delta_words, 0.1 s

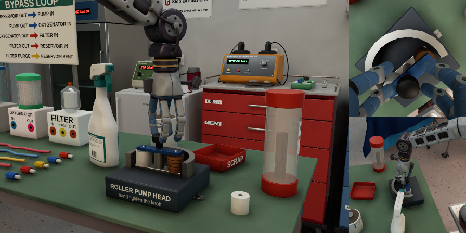R -22 209 810, 0 100 -1, 36 -1 -93, 39, tips 18 -27 147, 18 27 147, -18 27 147, -18 -27 146. Base. Camera 352, 0 20 98, 100 0 0

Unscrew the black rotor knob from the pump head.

R right 1 near 10 cw 32 open 1t500499500i500500500m500500500r500500500 B500500500
